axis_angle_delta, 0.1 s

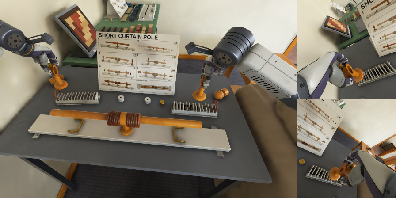R 604 -173 191, 1 0 -100, 99 -17 1, 43, tips 15 17 124, 24 74 125, 7 74 125, -10 42 56, -22 41 51. L 612 474 191, 0 0 -100, -97 -25 0, 43, tips 16 -16 124, 23 -74 125, 6 -74 125, -10 -43 56, -22 -42 51. Base. Camera 130 8 560, 69 7 -72, 10 -100 0

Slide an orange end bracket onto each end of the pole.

right position: -5.6 -1.0 -0.1; rotation: -0.01 0.10 1.00 4.6; gripper: 2.8; thumb: 0.1 1.2 -0.2; index: -0.1 -0.6 -0.1; middle: 0.0 -0.6 -0.1; ring: 0.0 0.0 0.0; little: 0.0 0.0 0.0
left position: -5.8 -0.5 -0.1; rotation: -0.01 0.06 -1.00 7.1; gripper: 2.8; thumb: 0.0 -1.2 -0.1; index: 0.0 0.5 -0.1; middle: 0.0 0.7 -0.2; ring: 0.0 0.0 0.0; little: 0.1 0.1 0.1
base: 0.0 0.0 0.0
